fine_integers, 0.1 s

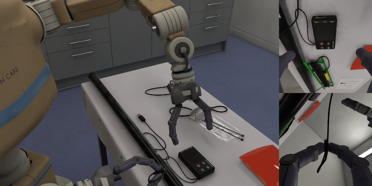R 466 10 122, 74 67 -8, -42 55 72, 0, tips 0 -8 145, 0 10 146. L 521 194 103, 29 -27 -92, 67 75 -1, 103, tips 0 60 146, 0 -60 147. Camera 564 -370 598, -28 79 -55, 95 32 -2
46582,1047,12198,587,17868,11480,46,0,-756,14478,0,950,14565,52103,19425,10333,9802,25796,-2118,10344,0,6005,14632,0,-5998,14661

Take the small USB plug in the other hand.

46572,925,12035,2148,18080,11879,0,0,2614,12002,0,-3944,10266,52327,19220,7871,9850,25750,-2110,10392,0,6021,14628,0,-6039,14634
